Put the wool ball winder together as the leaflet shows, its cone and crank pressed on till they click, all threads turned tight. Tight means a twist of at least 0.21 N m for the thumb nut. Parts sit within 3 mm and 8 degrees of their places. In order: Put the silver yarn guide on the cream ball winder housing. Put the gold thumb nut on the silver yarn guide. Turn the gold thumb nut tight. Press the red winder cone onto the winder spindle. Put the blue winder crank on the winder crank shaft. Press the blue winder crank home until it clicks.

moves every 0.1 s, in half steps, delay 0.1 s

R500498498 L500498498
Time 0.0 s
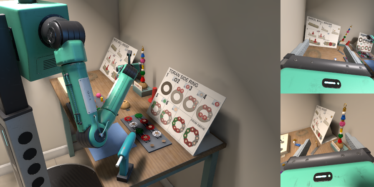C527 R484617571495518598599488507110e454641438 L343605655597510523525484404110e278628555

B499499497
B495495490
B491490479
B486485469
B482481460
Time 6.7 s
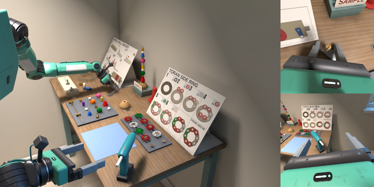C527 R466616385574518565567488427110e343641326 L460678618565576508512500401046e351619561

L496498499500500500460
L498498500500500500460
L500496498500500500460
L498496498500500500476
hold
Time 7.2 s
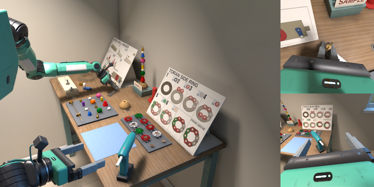C527 R466616385574518565567488427110e343641326 L460679618564576507512500401012e351619561

hold
L498494498
L498476498
L498458498
L498450500
L498456500
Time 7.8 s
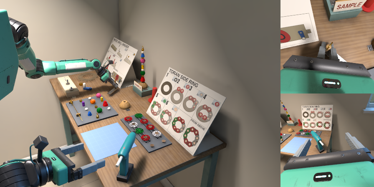C527 R466616385574518565567488427110e343641326 L460672618564576508512500401012e349617562

L498472498
L498490498
hold
hold
L477484505500492500500
L452474511500484500500
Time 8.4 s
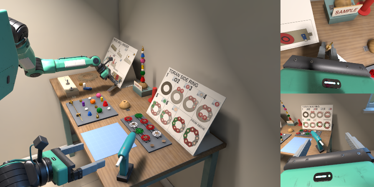C527 R466617385574518565568488427110e343641326 L458668619564576509514500401012e347616562

L425466517500478498500e436492484
L406462522500474498500e424490479
L393464524500474500500e424492470
L387470526500474500500e427494463
L387474526500474500500e443516447
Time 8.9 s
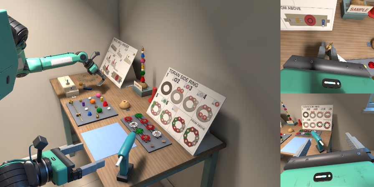C527 R466616385574518565567488427110e343641326 L433659625561576524537500407012e327614555

L385476527500474500500e457530437
L385480527500476500500e469536435
L381484527500476500500e468522443
L383486527500476500500e469514451
L385488527500476500500e481518453
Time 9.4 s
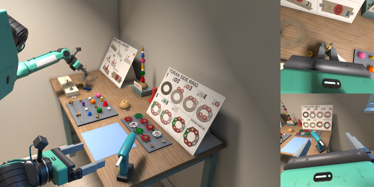C527 R466616385574518565567488427110e343641326 L401654633553576537557500418012e316620539

L385492527500476500500
L384496531500474500500
L382498533500474500500
L384500535500472500500e500514476
L391502536500470502500e511518481
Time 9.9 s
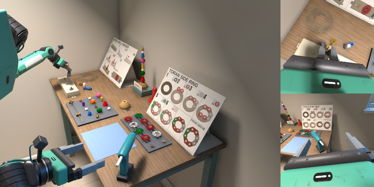C527 R466616385574518565567488427110e343641326 L368653643543576549576499434012e312623530

L402508536500470502500e503506492
L425508531502476500500e502502500
L448508525502482500500e514510500
L474504512500490500500e516510502
hold
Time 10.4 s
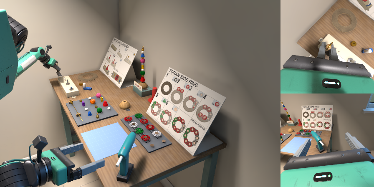C527 R466616385574518565567488427110e343641326 L350655650533576556587500450012e314625529

hold
L500496498
hold
hold
hold
L500496500
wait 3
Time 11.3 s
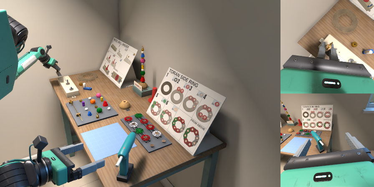C527 R466616385574518565567488427110e343641326 L350655651532576556587500451012e314625530

L506506515500498500500
L513514532
L520520541
L520522541
L515522524
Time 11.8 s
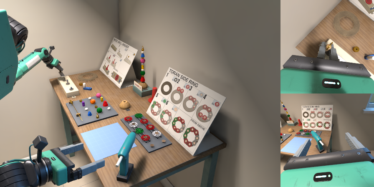C527 R466616385574518565567488427110e343641326 L354660659532576556587500451012e320624537

L509520505
hold
L499500496
L498498498
hold
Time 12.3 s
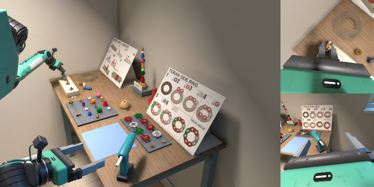C527 R466616385574518565567488427110e343641326 L355663660532576557587500451012e322625538

hold
L500498498
L500500498
L501502496
L501502496
L501502496
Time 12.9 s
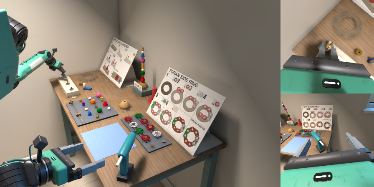C527 R466616385574518565567488427110e343641326 L356664660532576557587500451012e322625538

L500502498
L500504498
L503502496
hold
hold
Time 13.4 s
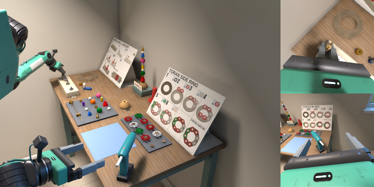C527 R466616385574518565567488427110e343641326 L356665660532576557587500451012e322626537

L500498498
L500500498
L500502500
L500502500
L500502498
L500504498
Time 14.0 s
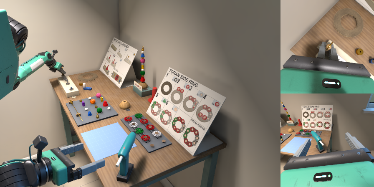C527 R466616385574518565567488427110e343641326 L356666660532576556587500451012e323626537

L500504498
L500504498
hold
L500504498
hold
hold
L500504498
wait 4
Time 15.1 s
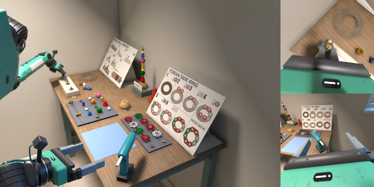C527 R466616385574518565567488427110e343641326 L356667660532576556587499451012e323626538

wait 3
L500498498
hold
hold
L500498498
L500500498
L500502498
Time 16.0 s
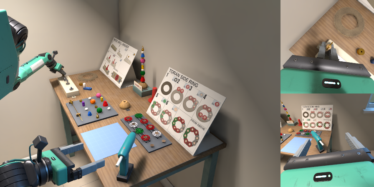C527 R466616385574518565567488427110e343641326 L356668660532576556587500451012e323626537

L500504498
L500504498
hold
hold
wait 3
L500498500500500500534
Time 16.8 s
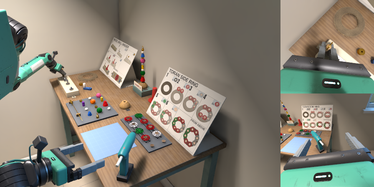C527 R466616385574518565567488427110e343641326 L356668660532576557587500451012e324626537

hold
hold
L498498498
L494488489
L487474476
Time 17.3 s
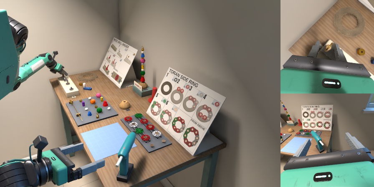C527 R466616385574518565567488427110e343641326 L356668660532576557587500451046e323627537

L487448466498504502500
L494416461493512505500
L508394463489520508503e451456517
L523390469484528510500e456440540
L540390474480538515503e476436563
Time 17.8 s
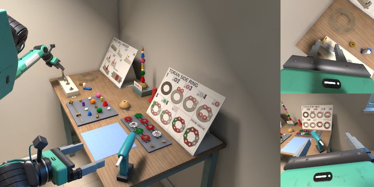C527 R466616385574518565567488427110e343641326 L356649651534581548582501442049e312618538

L556402474477544521500e509446576
L571428474478548525503
L578466477480550527500
L578508481481550530500
L575548485483550530500
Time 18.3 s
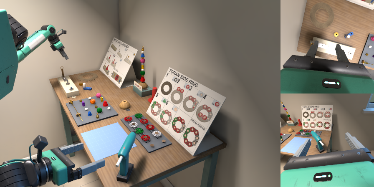C527 R466616385574518565567488427110e343641326 L373631644528594517550501413055e318604558

L567580488488546528500
L554598490492540525500
L539606494495534521500e545496527
L529606494497528520500e543502521
L519590495500522514500e538508514
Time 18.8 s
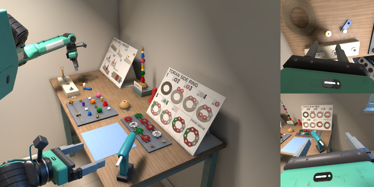C527 R466616385574518565567488427110e343641326 L388657642507600501513500401055e331601568

L513568496500516510500e529510508
L505538497499508506500
L500512498
hold
L498498498502500498500
